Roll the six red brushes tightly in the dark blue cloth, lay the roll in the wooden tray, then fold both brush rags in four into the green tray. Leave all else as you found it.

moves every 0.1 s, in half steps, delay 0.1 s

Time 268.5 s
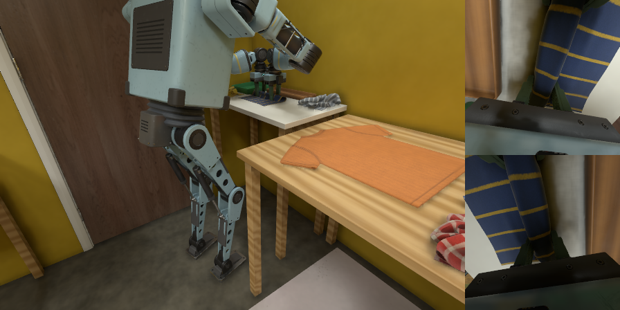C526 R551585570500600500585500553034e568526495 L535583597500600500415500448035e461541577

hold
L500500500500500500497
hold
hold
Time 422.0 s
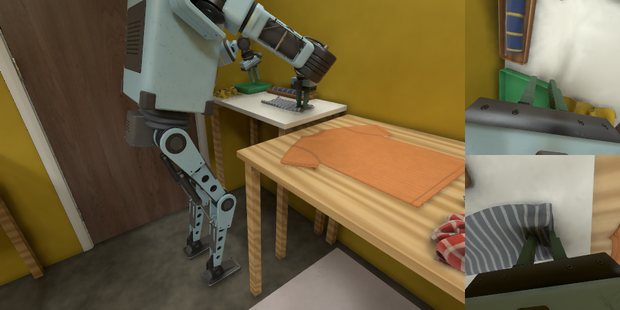C526 R575584520500600500554500416029e562525445 L529563607529594519421534450025e441539599

R507494489
R507492489500500500503
R506490492
R505488493
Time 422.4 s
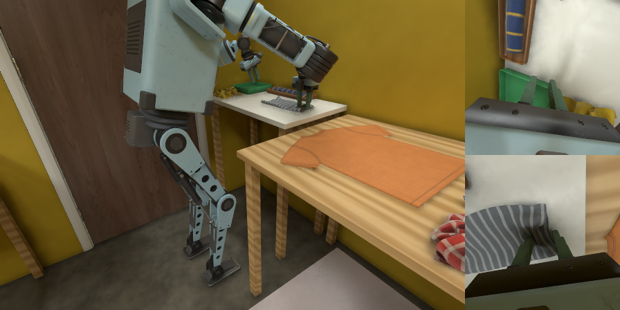C526 R576582518500600500554500416040e563525443 L529563607529594519421534450025e441539599

R503490495
R502492499
R500496500
hold
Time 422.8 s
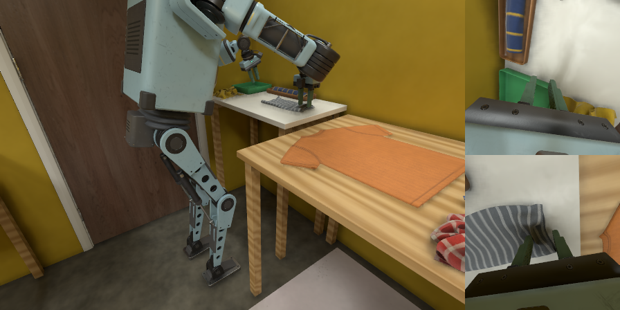C526 R577580517500600500554500416040e563524442 L529563607529594519421534450025e441539599

hold
R500504500
R498508501500500500497
R498512504501500502500
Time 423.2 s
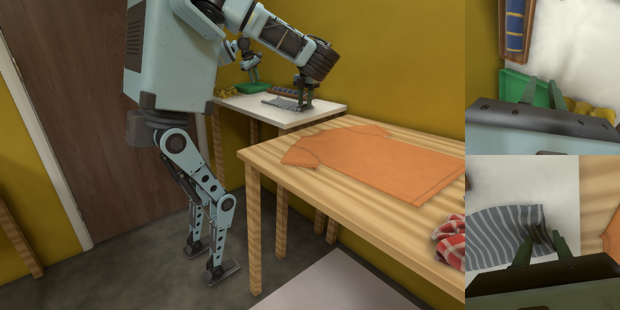C526 R577581517500600500554500416037e563524442 L529563607529594519421534450025e441539599

R498516504
R498516504501500502500
R497516503501500502500
R498514504
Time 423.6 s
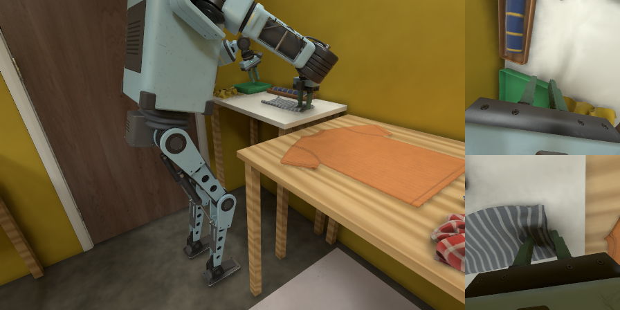C526 R577584518499600501554502416037e562525442 L529563607529594519421534450025e441539599

R498510504503500500500
hold
R500504500500500500497
hold
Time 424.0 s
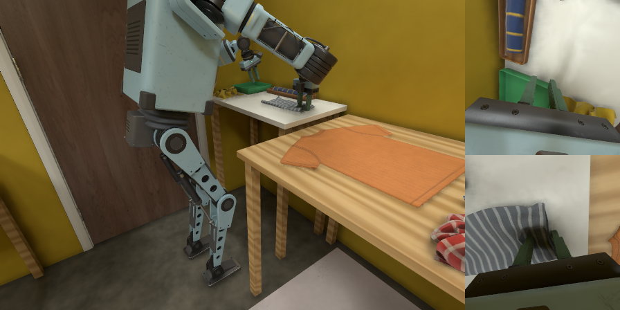C526 R576585519499600503554503416035e562526442 L529563606529594519421534450025e441539599

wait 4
R499506498
R499506498500500500503
hold
hold
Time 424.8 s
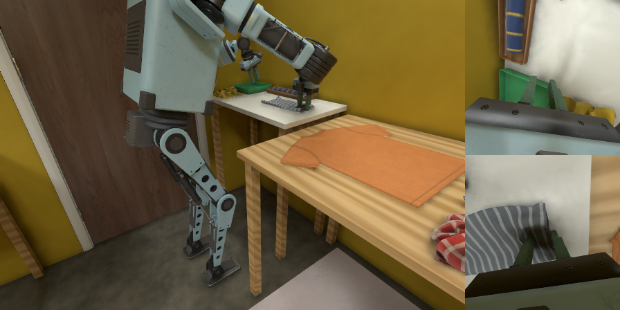C526 R576585519498600503554504416037e562526442 L529563607529594519421534450025e441539599

R500506497497500500497
hold
R499506498500500500490
R500506497
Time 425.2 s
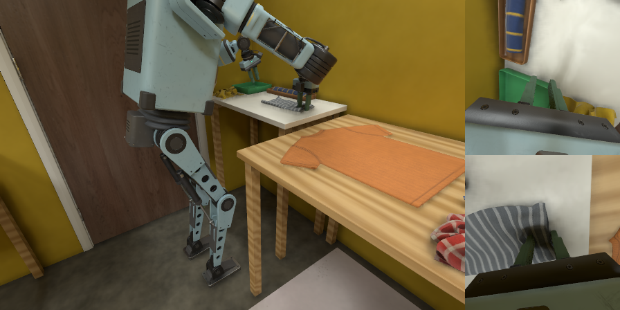C526 R576585519498600503554503416028e562526443 L529563607529594519421534450025e441539599

R502506496497500500510
R502506496497500500500
hold
hold
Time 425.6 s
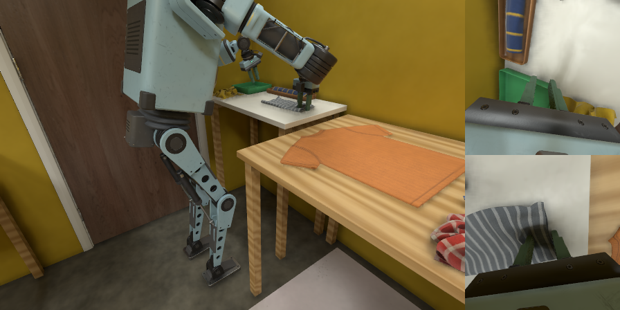C526 R576585519499600503554503416036e562526442 L529563606529594519421534450025e441539599

R499508498
hold
R499510498
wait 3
R497512500
hold
hold
R498512501500500500496
R497512503500500500492
R495512504
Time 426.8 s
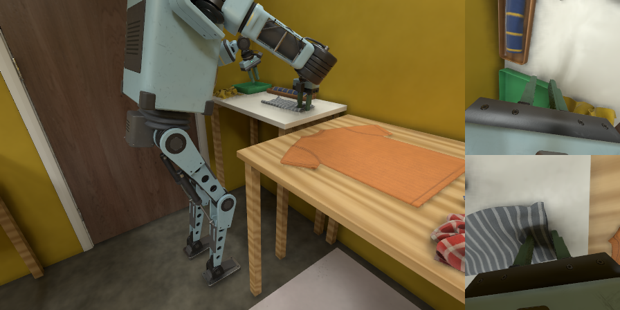C526 R577585519499600503554503416034e562526442 L529563606529594519421534450025e441539599

R496512501497500500495
R495512504
R496512501497500500497
R496512501
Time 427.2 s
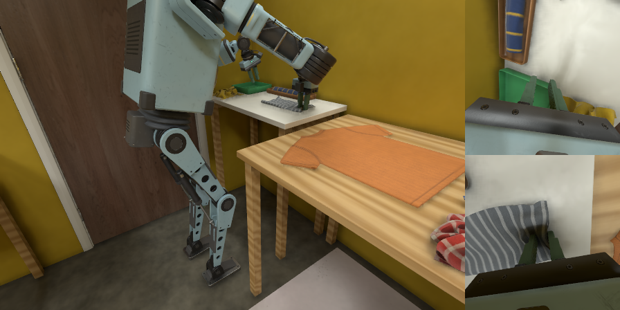C526 R576585520499600503554503416020e562526444 L529563606529594519421534450025e441539599

R496512501498500501496
R497512503
R497512500499500498496
R497512503
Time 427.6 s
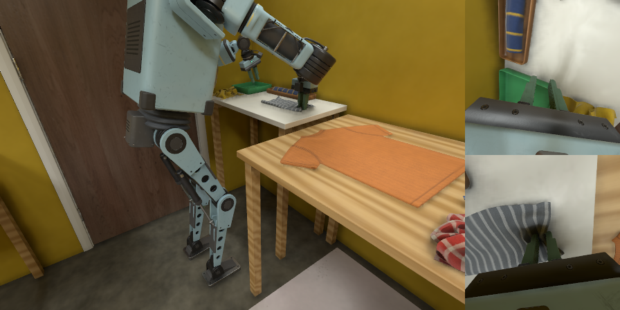C526 R575585521498600503554503416016e561526444 L529563606529594519421534450025e441539599

R496512501498500501494
R494512505498500501494
R492512509
hold
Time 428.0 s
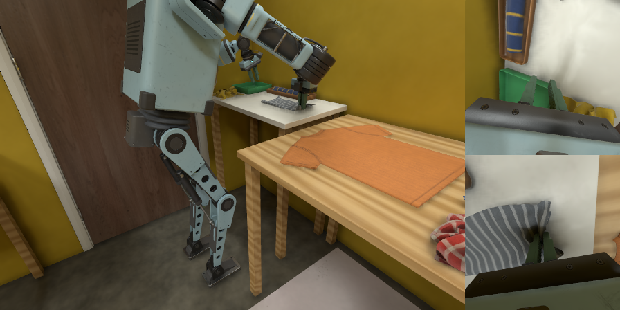C526 R575585521499600503554503416006e561526445 L529563606529594519421534450025e441539599

hold
R496512501
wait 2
R496502501e504494502
R494492502497500500500
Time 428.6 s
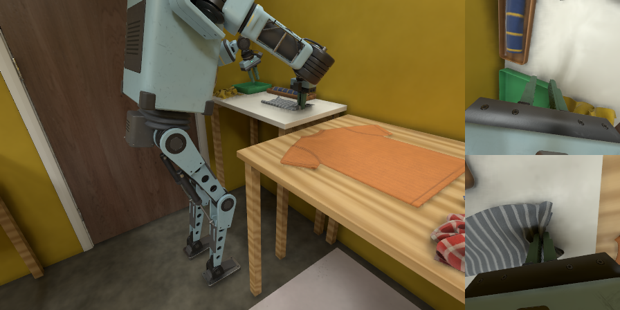C526 R574585522499600502554503416006e561527446 L529563606529594519421534450025e441539599

R497474505496500498500
R494460508
R490456513499500498500
R489458517499500498490
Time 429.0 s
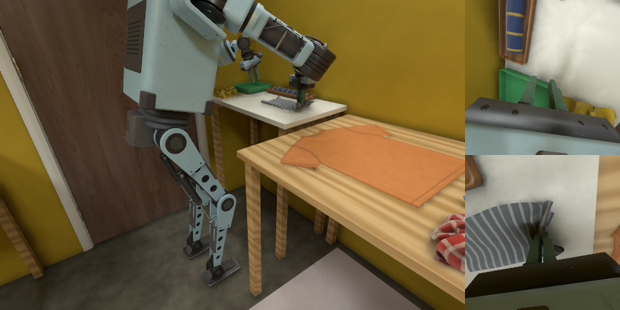C526 R573580523500600501554501416005e563524447 L529563607529594519421534450025e441539599

R485464520
R484466524
R481470527497500500500
R480474530496500498500
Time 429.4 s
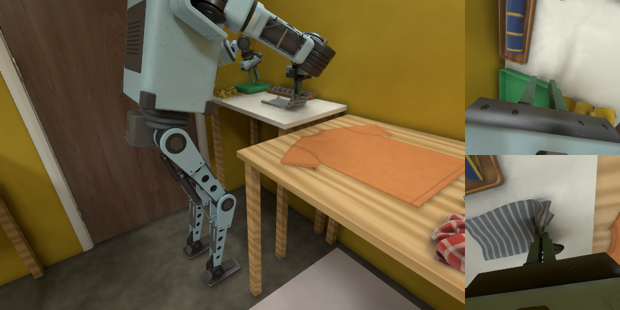C526 R570571528500600500554500416004e563522452 L529563607529594519421534450025e441539599

R477478532495500497500
R476482533495500497500
R477486535495500497500
R477488535495500497500
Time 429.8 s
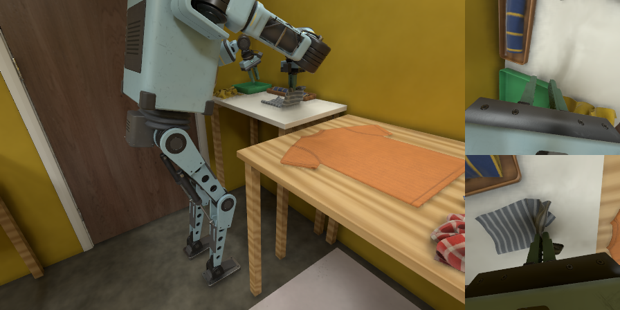C526 R566566535502600497554496416004e562520461 L529563607529594519421534450025e441539599

R476496536495500497500
R476502536493500495500
R476508536493500495500
R477512535493500495500
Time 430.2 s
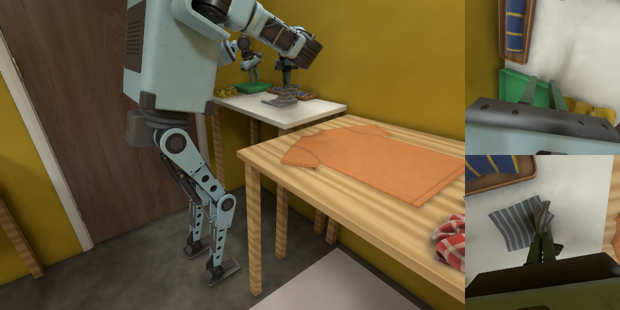C526 R560565543505600492553491416004e559518471 L529563607529594519421534450025e441539599

R476516533492500494500
R477518532492500494500
R479524531493500495500
R480528530493500495500
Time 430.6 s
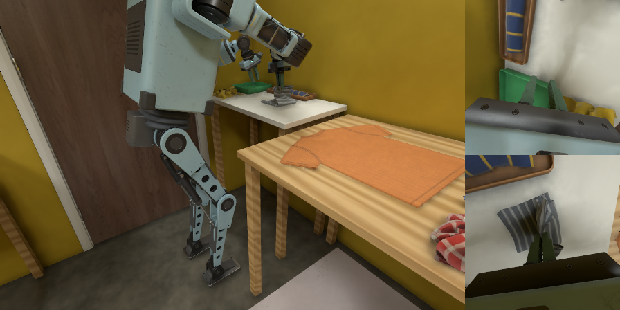C526 R555569551509599486553483417004e551517484 L529563607529594519421534450025e441539599

R483530527493500495500
R484532524495500497500
R487528519495500497500
R492520512
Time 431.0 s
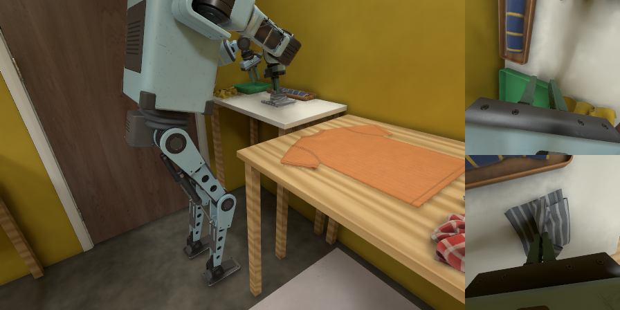C526 R551576557512597481552477418004e544517492 L529563607529594519421534450025e441539599

R498510507
R500504503
hold
hold
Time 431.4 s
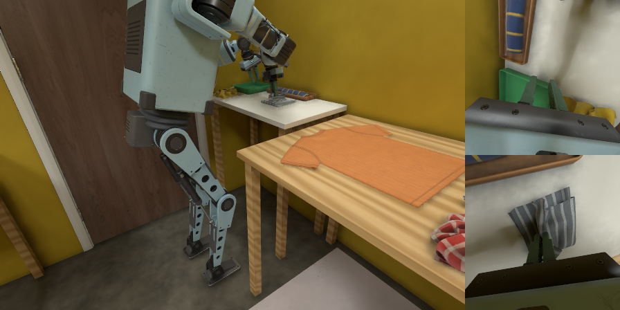C526 R550578558513597480552476418004e543517493 L529563607529594519421534450025e441539599

R498504501497500497500
R497508503495500497500
R495510507492500496500
R496514508491500495500
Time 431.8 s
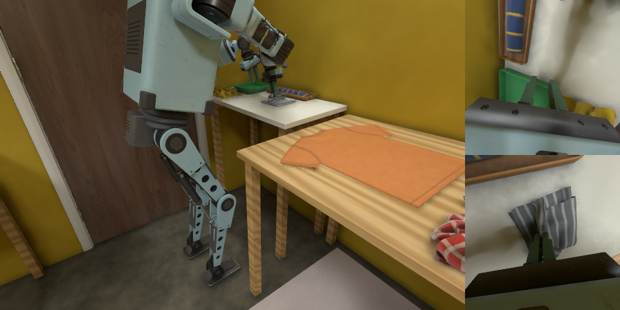C526 R550579559515596477552472419004e540516496 L529563607529594519421534450025e441539599

R495516507491500492500
R495514507491500492500
R497510505493500495500
R497506503495500497500
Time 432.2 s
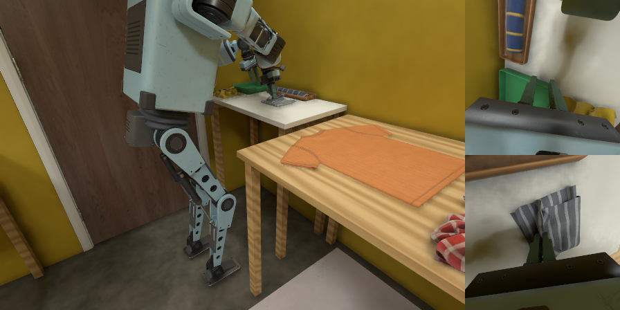C526 R549582560519594470550465421004e533515502 L529563607529594519421534450025e441539599

hold
hold
hold
R500500500500500500516
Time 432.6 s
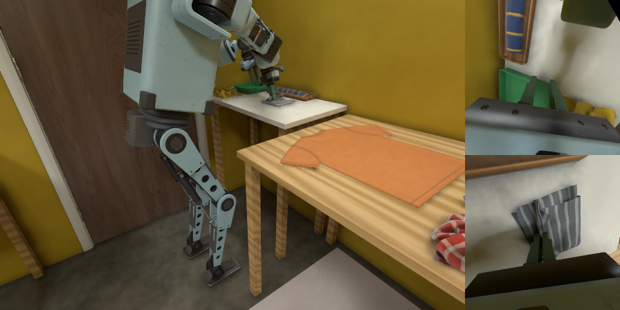C526 R549582560520593469550463421004e532514503 L529563607529594519421534450025e441539599

hold
hold
hold
hold
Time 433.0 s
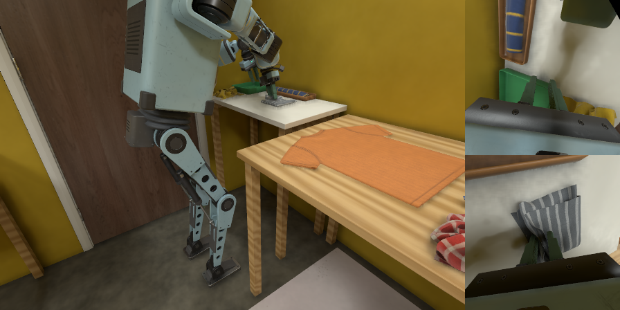C526 R549582560520593469550463422020e532514502 L529563607529594519421534450025e441539599

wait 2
R495500507504500502500
R492500515508500506500
R487498522515500511500
R483494527519500513500
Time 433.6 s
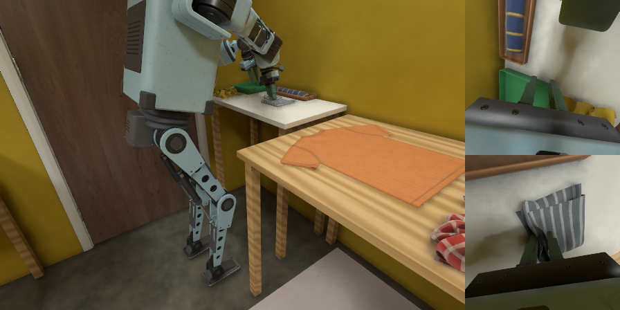C526 R548582563517595473551468420020e532514502 L529563607529594519421534450025e441539599

R485488523519500510500e524502485
R486480517516500510500
R491474511513500510500
R493472504512498508500
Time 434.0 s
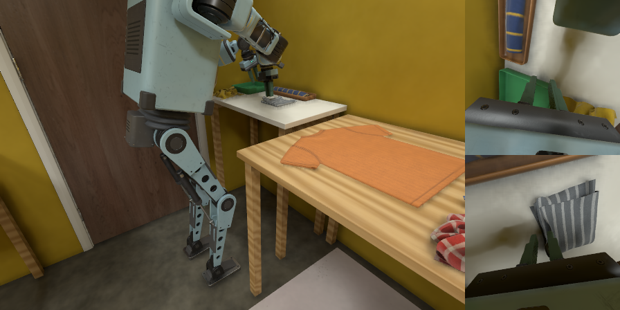C526 R544579567509599486553484417020e537515499 L529563607529594519421534450025e441539599

R501468492511494507500
R506468476508488506500
R517468452505476506500
R524468433505468506500
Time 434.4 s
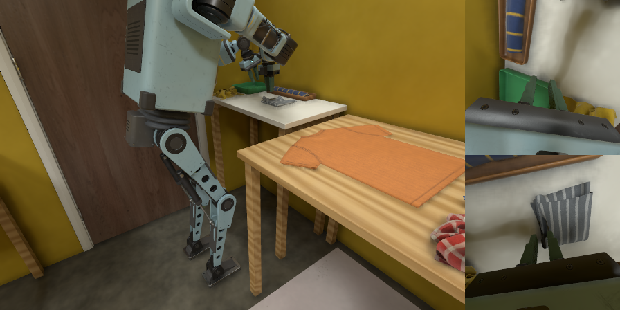C526 R545572564504600494560493420020e544517492 L529563607529594519421534450025e441539599

R528468424504464505500e562502419
R527468423504464505500
R526468426504464505500
R526472426503464503500
